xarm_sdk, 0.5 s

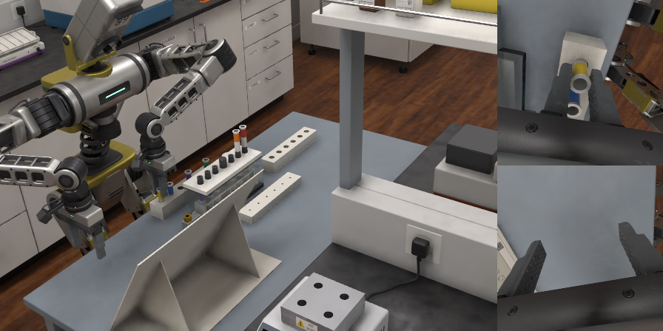R 381 -380 121, 0 0 -100, -100 0 0, 80. L 305 -61 79, 0 0 -100, -100 0 0, 19. Base. Camera 1506 -1112 1071, -55 66 -51, 79 60 -7
right.set_servo_cartesian([380.5, -379.9, 121.1, 179.8, 0.0, -90.2])
right.set_gripper_position(619)
left.set_servo_cartesian([305.4, -60.6, 78.8, 179.9, 0.0, -90.1])
left.set_gripper_position(150)
base.move(0.0, 0.0, 0.0)

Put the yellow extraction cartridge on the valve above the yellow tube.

right.set_servo_cartesian([380.3, -380.1, 121.2, 179.7, -0.1, -90.2])
right.set_gripper_position(624)
left.set_servo_cartesian([318.2, -42.3, 163.8, 179.9, 0.0, -90.1])
left.set_gripper_position(74)
base.move(0.2, 0.0, 0.0)
